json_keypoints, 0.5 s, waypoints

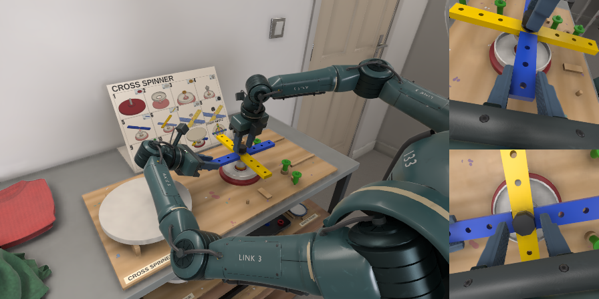R 568 30 119, 21 0 -98, 1 -100 0, 43. L 574 143 95, -4 -90 -44, -100 4 1, 30. Base. Camera 2 531 588, 67 -51 -54, -59 -81 3
{"right": {"points": [542.5, 29.8, 236.6, 567.6, 61.1, 119.3, 568.0, -1.7, 119.4]}, "left": {"points": [579.0, 250.4, 147.7, 549.0, 144.0, 94.7, 599.4, 141.9, 94.3]}, "base": [0.0, 0.0, 0.000]}

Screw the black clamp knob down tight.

{"right": {"points": [569.3, 30.1, 237.5, 570.1, 61.4, 117.5, 570.5, -1.4, 117.5]}, "left": {"points": [578.9, 250.5, 147.6, 551.4, 143.9, 94.6, 597.1, 142.1, 94.3]}, "base": [0.1, 0.1, 0.000]}
